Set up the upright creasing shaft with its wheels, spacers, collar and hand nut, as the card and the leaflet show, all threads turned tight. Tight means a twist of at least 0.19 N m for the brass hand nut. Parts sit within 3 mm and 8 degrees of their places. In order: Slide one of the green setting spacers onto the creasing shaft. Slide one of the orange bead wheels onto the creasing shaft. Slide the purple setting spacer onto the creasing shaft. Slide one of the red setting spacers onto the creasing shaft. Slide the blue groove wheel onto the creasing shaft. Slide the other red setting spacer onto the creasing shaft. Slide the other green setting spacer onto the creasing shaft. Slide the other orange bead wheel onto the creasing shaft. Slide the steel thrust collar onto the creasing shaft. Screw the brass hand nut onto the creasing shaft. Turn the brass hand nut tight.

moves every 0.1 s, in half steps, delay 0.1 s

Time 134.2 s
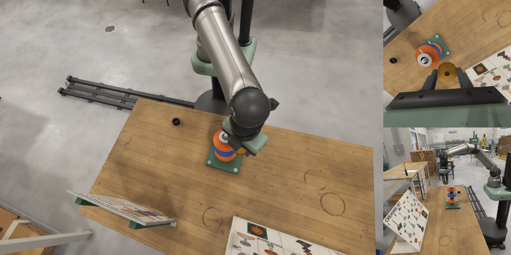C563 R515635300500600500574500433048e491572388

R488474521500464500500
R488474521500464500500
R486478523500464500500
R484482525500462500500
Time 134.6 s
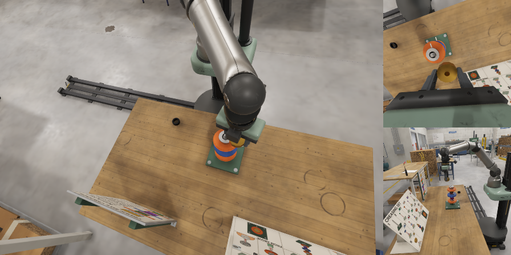C563 R512629304500600500590500456048e488568393

R482484525500462500500
R484488527502464500500
R484492529502464500500
R482492529500466500500
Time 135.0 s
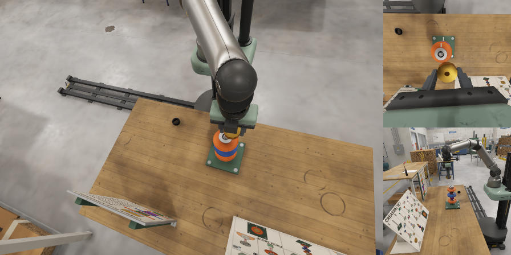C563 R508627310500600500599500484048e485564398

R484494527500470500500
R486498521500478500500
R493504512500488500500
R498506504
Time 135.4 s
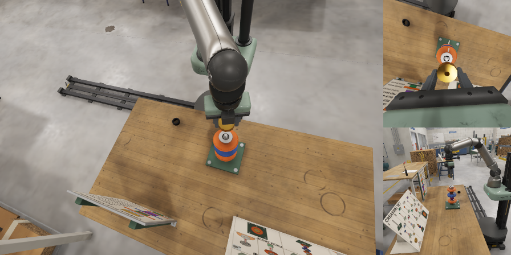C563 R505626315500600500600500504048e483562403

R500506500
R500504500
hold
hold
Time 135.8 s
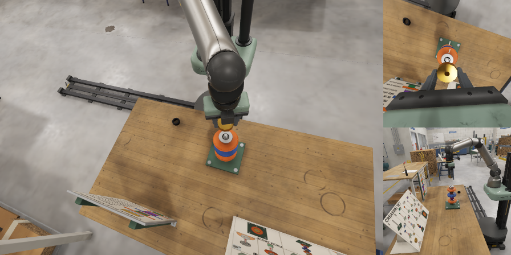C563 R505628316500600500600500505048e483562403

R500522498
R500548498
R500560498
R502558500
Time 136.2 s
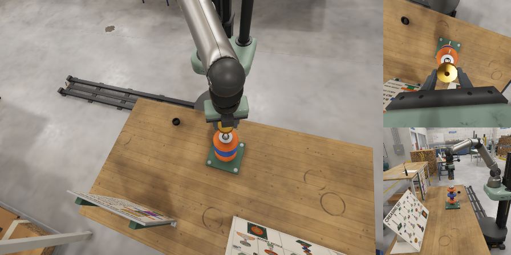C563 R505635315500600500600500505048e482563401

R502546500
R500530502
R500520502e504500498
R500516500e504500496
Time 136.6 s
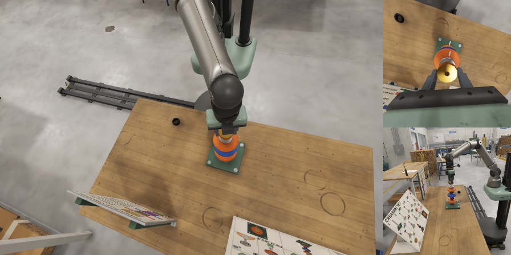C563 R505645315500600500600500505048e482564400

R500514500e500502496
R498514500e498504498
R500508500e500502498
hold
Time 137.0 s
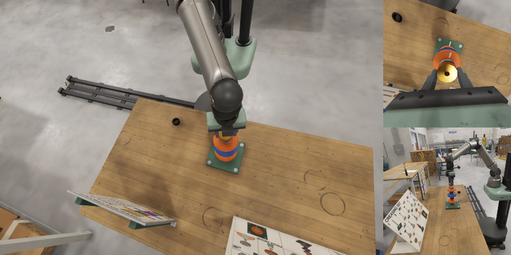C563 R505648315500600500600500505048e482564399

hold
hold
R500504498500546500500
R500504498500592500500
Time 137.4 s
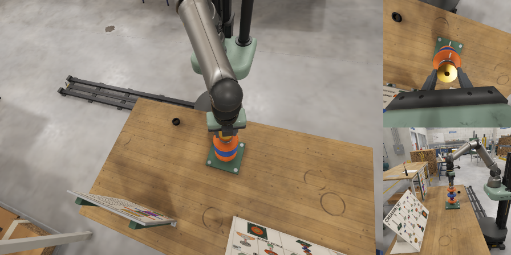C563 R505648315500600500598500480048e483564399

R500504498500606500500
R500504498500608500500
R500504498500608500500
R500504498500608500500
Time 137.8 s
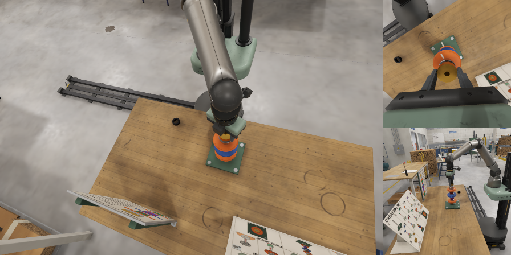C563 R505648315500600500561500421048e488563400

R502504498500608500500
R502504498500608500500
R502504498500610500500
R502504498500608500500
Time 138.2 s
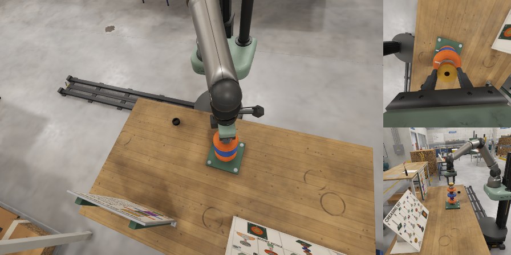C563 R505648316500600500482500402048e492562401

R502504496500608500500
R502504496500608500500
R502504496500610500500
R502504496500608500500
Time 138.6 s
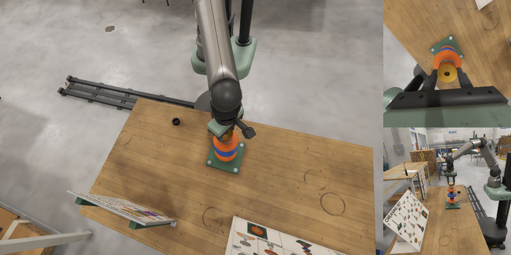C563 R505648316500600500415500447048e497562401

R500504496500608500500
R500504496500608500500
R500504496500608500500
R500504496500610500500
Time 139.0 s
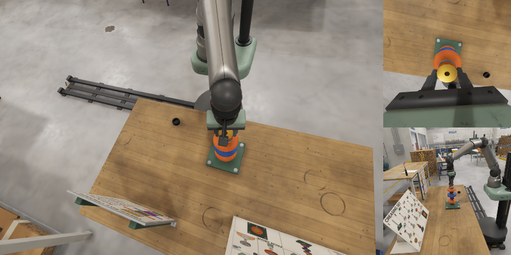C563 R505648316500600500403500526048e501562402

R500504496500610500500
R500504496500608500500
R500504496500608500500e528506496
R500504496500608500500
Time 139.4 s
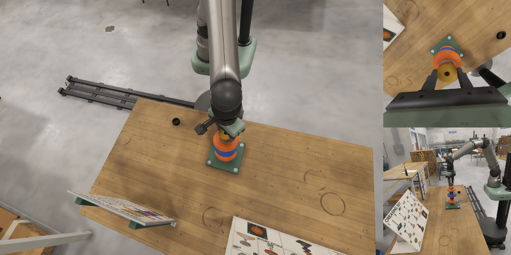C563 R505648316500600500454500589048e507562402

R500504496500610500500
R500504496500610500500
R500504496500608500500
R500504498500608500500
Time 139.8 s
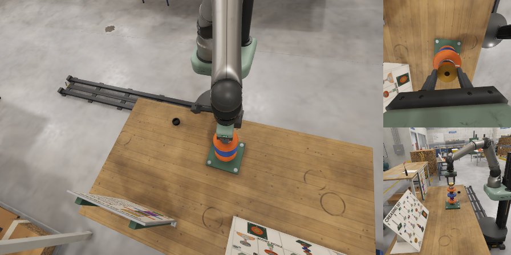C563 R505648315500600500544500590048e512563402

R500504498500608500500
R500504498500608500500
R500504498500610500500
R500504498500602500500
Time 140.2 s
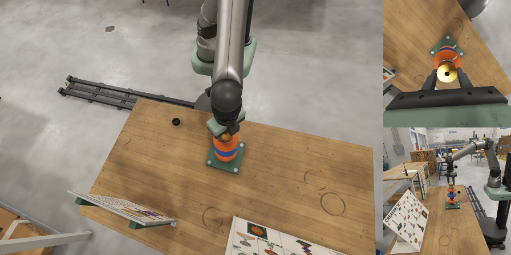C563 R505648315500600500596500528048e517564401

R500504498500568500500
R500506498500532500511
R500506498500512500500
hold
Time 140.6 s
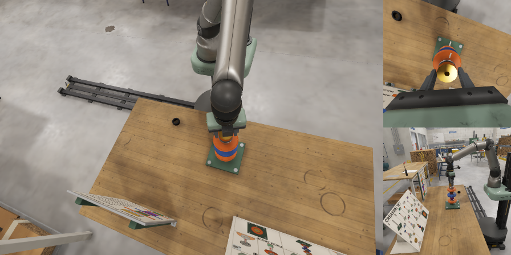C563 R505649315500600500600500505059e519565401

hold
R500498500500492500500
R500498500500454500500
R500500500500414500500
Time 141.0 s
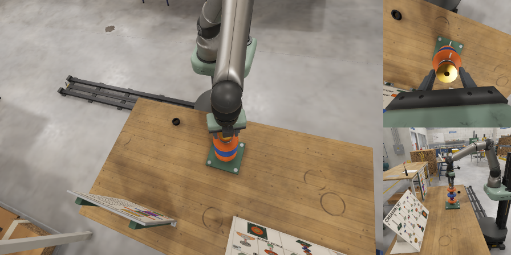C563 R505649315500600500598500521059e518565401

R500500500500396500500
R500500500500392500500
R500498500500392498500
R500500500500394498500
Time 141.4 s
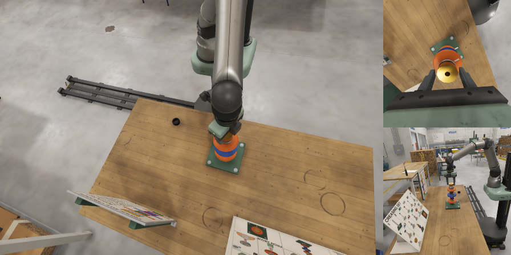C563 R505648315500600500552500586059e512563401

R500500500500394500500
R500500500500394500500
R500500500500394500500
R500500500500392500500
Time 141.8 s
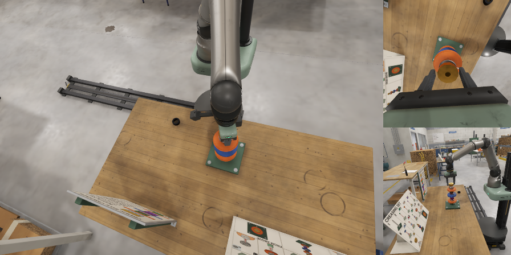C563 R505649315500600500472500596059e507562401

R500498502500392500500
R500500500500394500500
R500500500500394500500e486500499
R500500500500392500500
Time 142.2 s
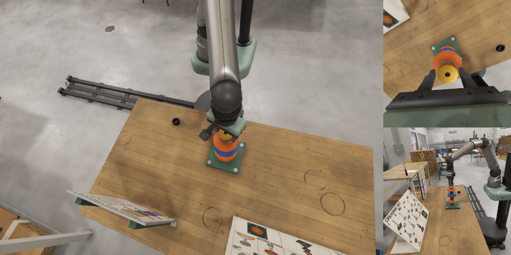C563 R505648315500600500406500535059e503562401

R500500500500392500500
R498500500500394500500
R500500500500394500500
R502498500500394500500
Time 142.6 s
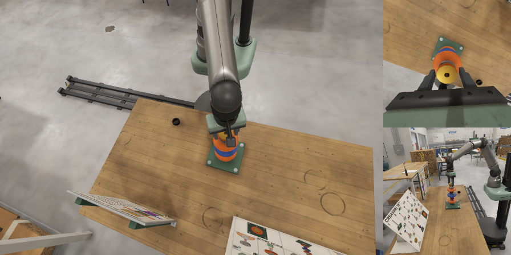C563 R505648315500600500407500463059e498562401

R500498500500394500500
R500500500500394500500
R500500500500392500500
R500500500500392500500
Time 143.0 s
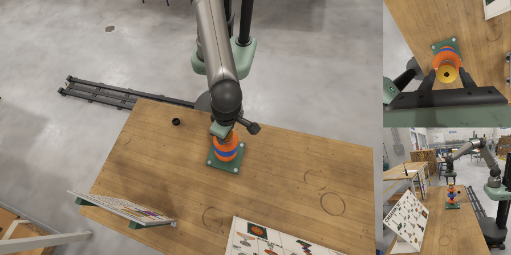C563 R505648315500600500465500407059e494562401

R500500500500394500500
R500500500500394500500
R500500500500394500500
R498500500500394500500
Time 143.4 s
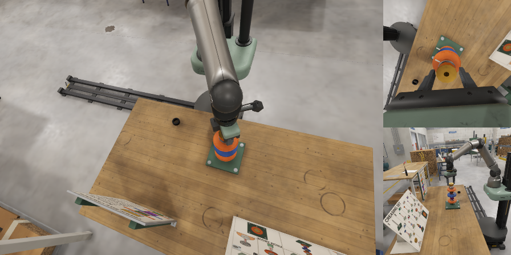C563 R505648315500600500545500411059e489563400

R498500500500394500500
R500500500500392500500
R500500500500392498500
R500500500500400498500e482502499
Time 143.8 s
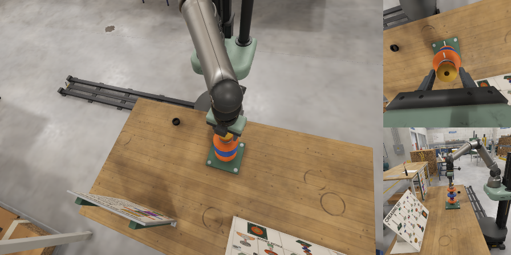C563 R505648315500600500596500473059e483564399

R500498500498434500500
R502500500500470500460
R500502500500490500460
R500504500500498500460
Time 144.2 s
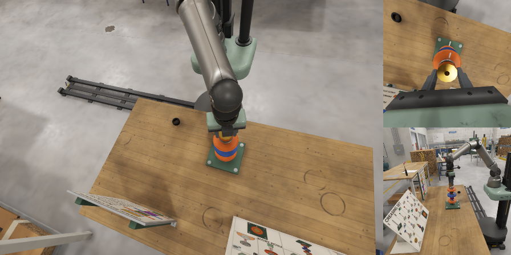C563 R505648315500600500600500505048e482564399

R500504500500500500490
R500504500500502500490
R500504500500502500490
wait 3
R500504500500546500500
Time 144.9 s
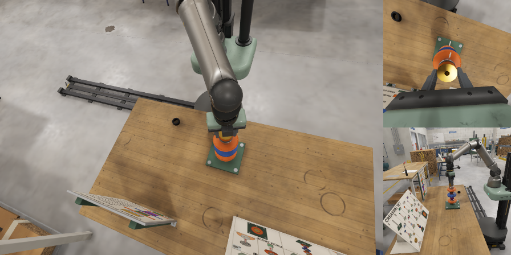C563 R505648315500600500600500505048e482564399

R500504500500592500500
R500504500500608500500
R500504500500610500500
R502504500500610500500
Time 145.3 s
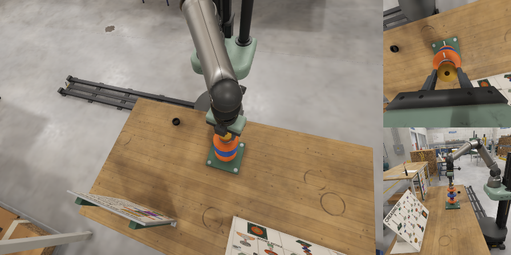C563 R505648315500600500576500435048e487563400

R502504498500608500500
R502504498500608500500
R502506498500610500500
R502506498500610500500
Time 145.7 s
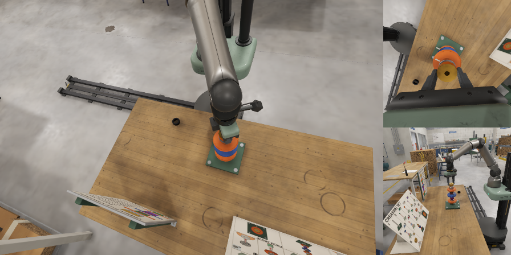C563 R505648316500600500503500400048e491562401

R502506498500608500500
R502506496500608500500
R502506496500610500500
R502506496500610500500
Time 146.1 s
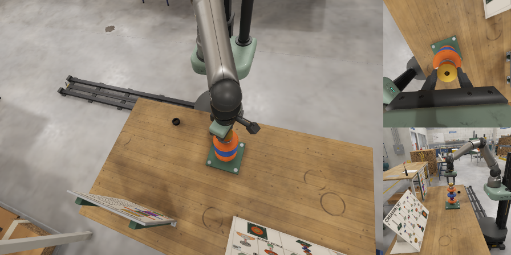C563 R505648316500600500429500430048e496562401

R502506496500610500500
R502504494500610500500
R502504494500610500500
R500504494498608500500
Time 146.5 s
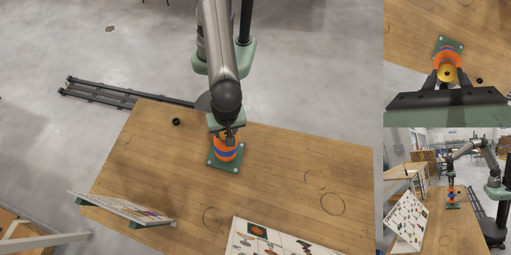C563 R505648316500600501400500506048e501562401

R500504494498608500500
R500506494498610500500
R500506494500610500500
R498506494500610502500
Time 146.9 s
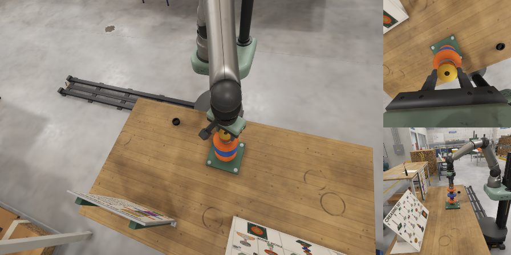C563 R505648316501600500437500577048e505562401

R498506496500610502500
R498506496500610502500
R498506496500610502500e532508498
R498504496500610502500
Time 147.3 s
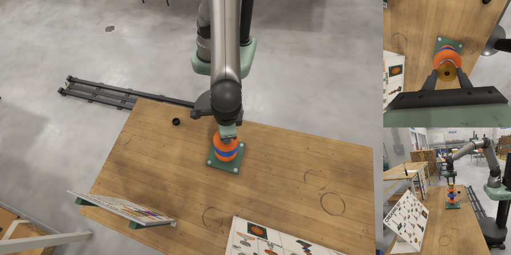C563 R505648315500600500525500597048e510563402

R498504498500608502500
R498504498500610500500
R498504498500610500500
R498504498500608500500
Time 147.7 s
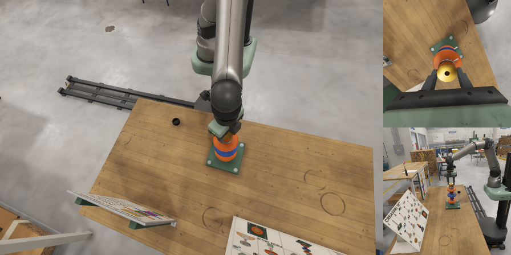C563 R505648315500600500583500556048e516564401

R500504500500604500500
R500504500500570500500
R500504500500532500511
R500504500500512500500
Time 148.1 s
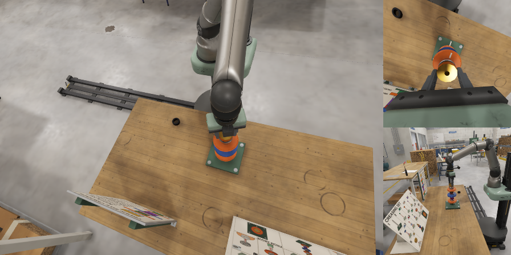C563 R505649315500600500600500506059e519565401

hold
R500500500
R500500500500494500500
R500500500500454500500
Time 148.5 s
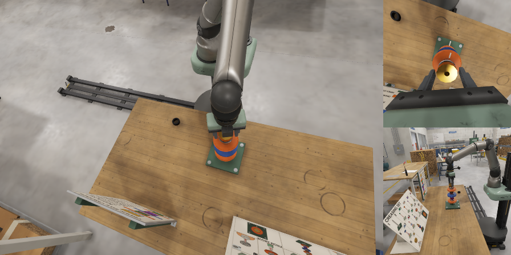C563 R505649315500600500599500512059e520565401

R500500500500414500500
R500500500500396500500
R500500500500392500500
R500498500500394500500
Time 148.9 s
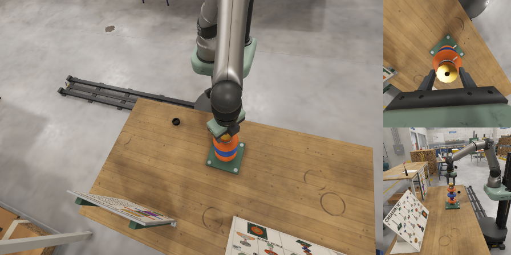C563 R505649315500600500568500573059e514564401

R500498500500394500500
R500500500500392500500
R500500500500392500500
R500500500500394500500
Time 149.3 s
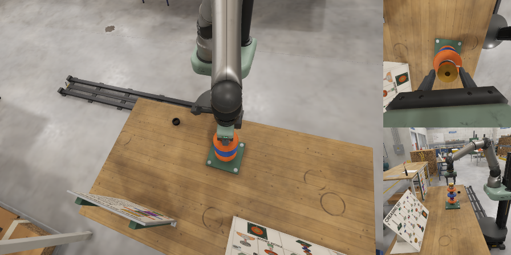C563 R505649315500600500492500600059e509563402

R500500500500394500500
R500500500500394500500
R500500500500392500500
R500500500500394500500
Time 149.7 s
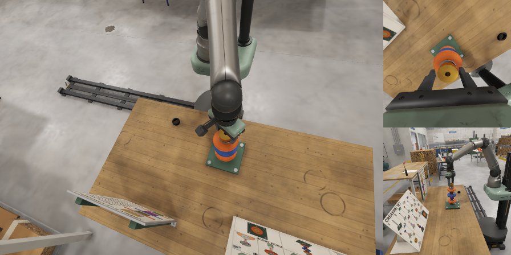C563 R505649315500600499421500562059e504562402

R498500500500394500500
R500500500500394500500
R500500500500392500500
R500500500500392500500
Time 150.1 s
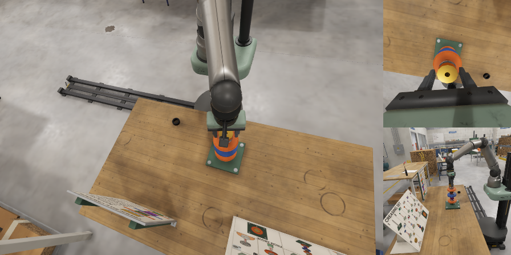C563 R505649315500600499401500483059e499562401

R500500500500394500500e486502497
R500500500500394500500
R500500500500392500500
R498500500500394500500
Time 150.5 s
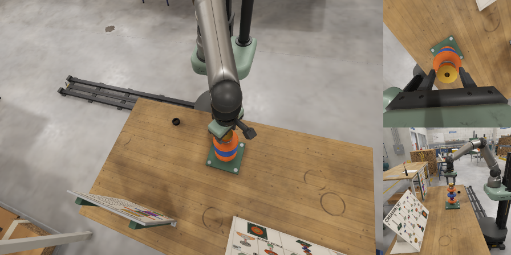C563 R505649315500600500446500416059e495562401

R500500500500394500500
R500500500500394500500
R500500500500392500500
R500500500500392500500
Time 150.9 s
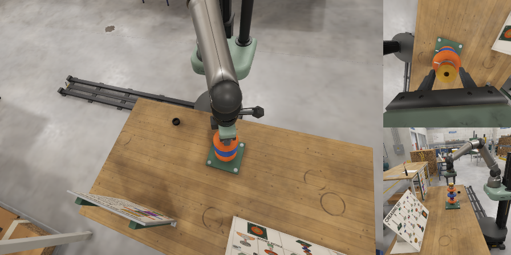C563 R505649315500600500526500403059e490563400

R500498500500394500500
R500498500498394500500
R500500500498392500500
R500500500500394500500
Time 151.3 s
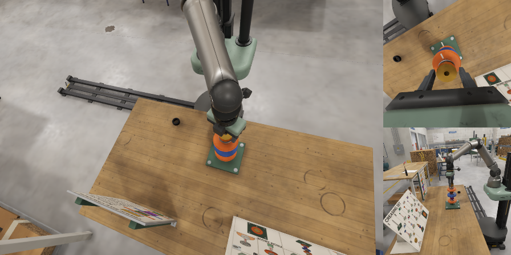C563 R505648315500600500589500454059e485564400

R500500500500400500500
R500500500500434500500
R500500500500470500460
R500504500500490500460
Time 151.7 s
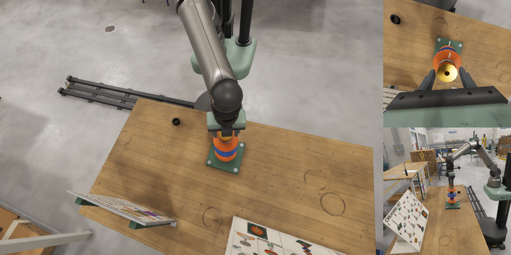C563 R505648315500600500600500505048e481565399

R500504500500498500460
R500504500502500500490
R500504500502502500490
R500504500500502500490
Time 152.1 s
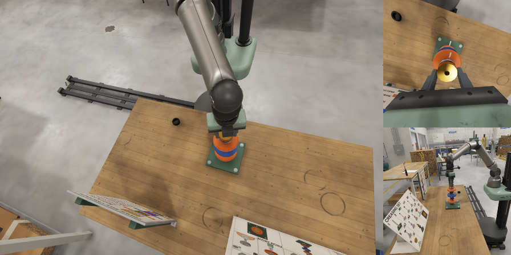C563 R505648315500600500600500505048e481565399

hold
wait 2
R500506500500546500500
R500506500500592500500
R500506500500608500500
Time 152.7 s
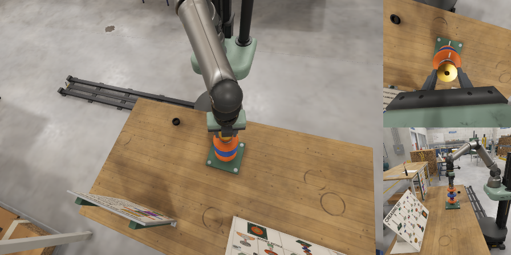C563 R505648315500600500598500481048e483564399

R502506500500610500500
R502506500500610500500
R502506500500610500500
R502506500500608500500
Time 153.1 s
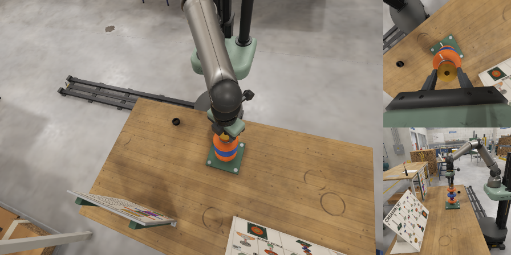C563 R505648315500600500552500415048e489563400

R504506498500608500500
R504506498500610498500
R504506498500610498500
R502506496500608500500
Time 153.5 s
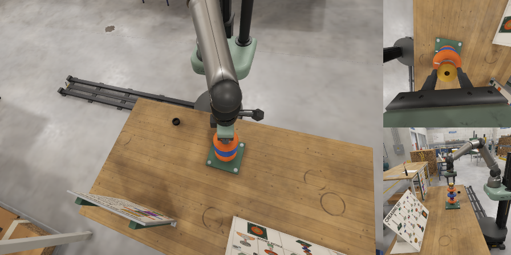C563 R505648316500600500463500407048e493562401

R502506496500610500500e530498500
R502506496500610500500
R502506496500610500500
R502506494500610500500
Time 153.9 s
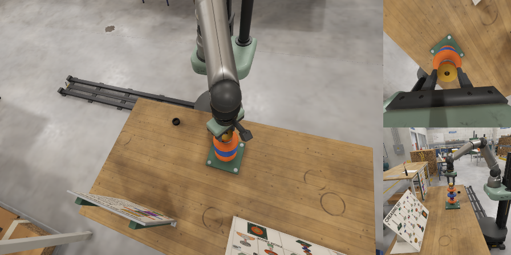C563 R505648316500600500411500455048e499562401

R502506494500610500500
R500506494500610500500
R500506494500610502500
R500506494500608502500
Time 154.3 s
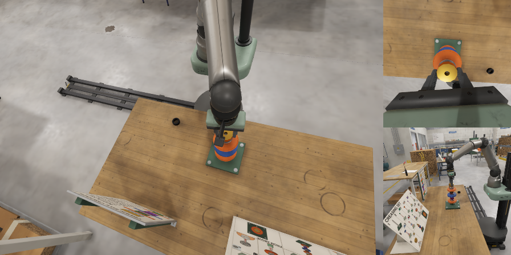C563 R505648316501600500407501536048e503562401

R500506494500608502500
R498506496500610502500
R498506496500610502500
R498504496500610502500
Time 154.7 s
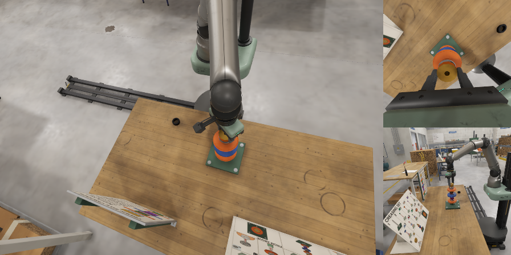C563 R505649316501600500464500593048e508562402

R498504496500610500500
R498504496500608500500
R498504498502608500500
R498504498502610500500
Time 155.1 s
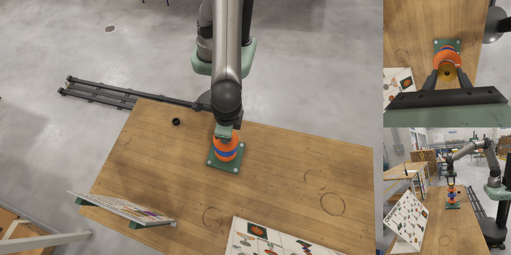C563 R505649315500600499553500585048e513563402

R498504498502610500500
R498504498502610500500
R500504500500604500500
R500504500500570500500
